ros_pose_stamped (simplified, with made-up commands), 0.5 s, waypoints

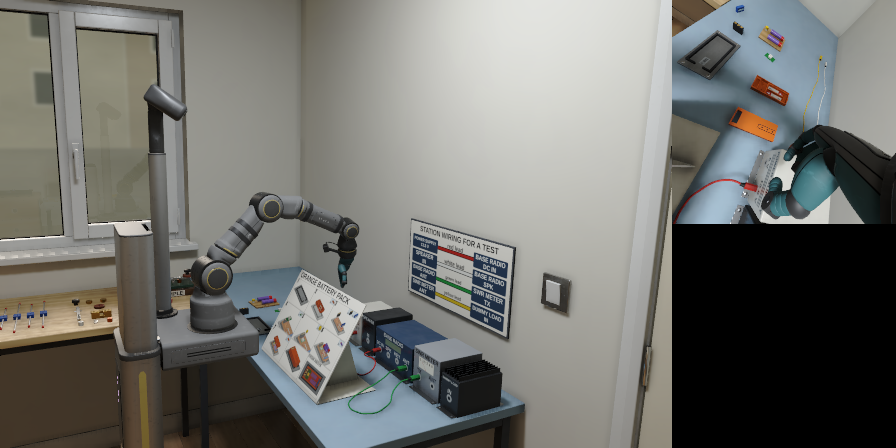R 535 60 194, -14 -39 -91, 35 84 -41, 15, tips 15 20 90, 14 59 91, 5 36 62. Base. Camera -320 -1595 760, 44 88 -18, 90 -44 2
pose: {position: {x: 0.5347, y: 0.0596, z: 0.1941}, orientation: {x: -0.187, y: -0.959, z: 0.209, w: 0.032}}
gripper: {position: 0.0154}
thumb: {thumb_x: 0.0145, thumb_y: 0.0198, thumb_z: 0.0905}
index: {index_x: 0.0141, index_y: 0.0591, index_z: 0.0915}
middle: {middle_x: 0.0048, middle_y: 0.0364, middle_z: 0.0623}
base: {forward: 0.0000, left: 0.0000, turn_left: 0.000}

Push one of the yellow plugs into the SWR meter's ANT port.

pose: {position: {x: 0.6114, y: 0.1181, z: 0.1444}, orientation: {x: -0.495, y: -0.849, z: 0.183, w: -0.031}}
gripper: {position: 0.0155}
thumb: {thumb_x: 0.0146, thumb_y: 0.0196, thumb_z: 0.0904}
middle: {middle_x: 0.0047, middle_y: 0.0365, middle_z: 0.0619}
base: {forward: 0.0000, left: 0.0001, turn_left: 0.000}
